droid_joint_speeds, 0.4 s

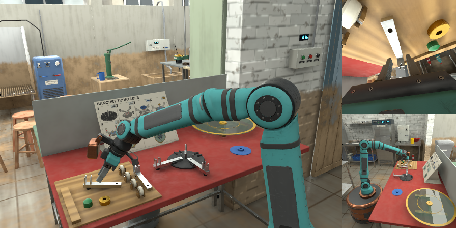R joints -39 5 108 33 41 -59, 574 520 63, 13 57 -81, -98 22 0, 37. Camera -443 540 626, 91 -29 -30, -31 -95 -3

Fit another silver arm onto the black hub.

[0.00, 0.03, 0.06, 0.06, -0.07, -0.08, 0.66]
